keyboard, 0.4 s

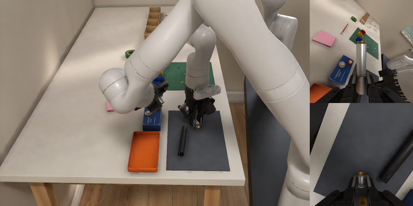R 114 703 888, 1 100 0, -92 1 -40, 19. L -21 577 857, 24 58 78, 80 -57 17, 19. Camera 730, -2 58 82, 100 4 0

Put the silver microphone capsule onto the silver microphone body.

R> a28 r54 w26 k6 q7 j7 x19 L> x18
